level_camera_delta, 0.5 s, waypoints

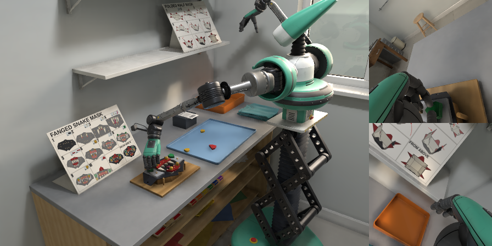R 405 257 2050, 0 100 0, -78 0 62, 96, tips 15 -12 123, 21 106 124, 4 106 125, -13 107 122, -28 104 102. L -172 758 1222, 6 100 -3, 18 2 98, 1, tips 17 -33 107, 19 -55 108, 6 -44 74, -10 -40 66, -21 -39 60. Base. Camera 827, -1 40 92, 100 2 0

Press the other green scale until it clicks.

R500500500 L500510499499497500499t500493500i500504499m500500500r500500500l501500500 B500500500
